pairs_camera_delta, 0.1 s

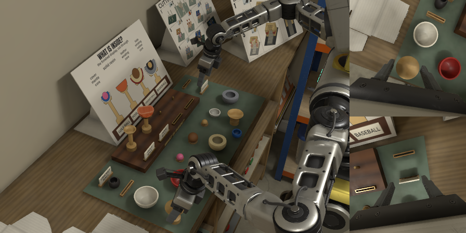R 118 -153 1593, -16 70 70, 45 -58 68, 72. L 1 255 1121, -33 65 69, 30 -62 72, 70. Base. Camera 992, 0 -76 -65

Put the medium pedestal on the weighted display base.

R: position x=+0 y=+0 z=+0 | L: position x=+0 y=+0 z=+0 grip=-22 | base forward=+0 left=+0 turn_left=+0.0
